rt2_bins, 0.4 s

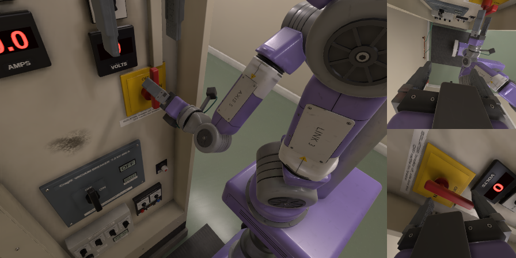R 418 218 1220, 100 0 0, 0 66 76, 94. L 259 342 1461, 0 0 -100, 0 -100 0, 94. Camera -36 510 1603, 51 -50 -70, -64 -76 8

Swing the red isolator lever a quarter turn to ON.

0 144 126 127 186 128 127 0 128 128 128 128 128 128 0
